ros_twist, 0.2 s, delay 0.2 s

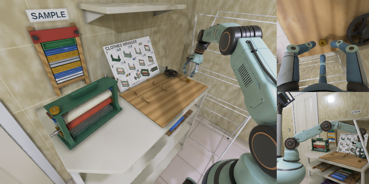R 450 -478 81, 5 11 -99, 77 -64 -3, 46, tips 0 -31 146, 27 16 146, -27 15 146. Base. Camera 102 371 524, 57 -56 -60, -68 -73 3

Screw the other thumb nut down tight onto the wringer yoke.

twist: {linear: {x: 0.002, y: 0.000, z: -0.003}, angular: {x: 0.00, y: 0.00, z: 0.00}}
gripper: {position: 0.046}
thumb: {thumb_x: 0.000, thumb_y: 0.000, thumb_z: 0.000}
index: {index_x: 0.000, index_y: 0.000, index_z: 0.000}
middle: {middle_x: 0.000, middle_y: 0.000, middle_z: 0.000}
cmd_vel: {linear: {x: 0.000, y: 0.000}, angular: {z: 0.00}}
